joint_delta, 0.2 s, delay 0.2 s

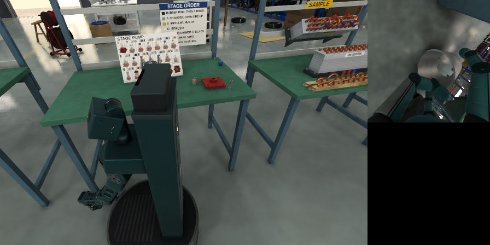R joints 17 24 41 -11 -67 107, 392 -231 46, -38 -67 -64, -32 -55 77, 107, tips 0 29 104, 68 39 153, -68 39 153. Torso joints 52. Base. Camera -215 501 1328, 2 -79 -62, -100 -1 -3

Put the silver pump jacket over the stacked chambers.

R513548361491594506499t500499499i500500499m500500500 B500500500
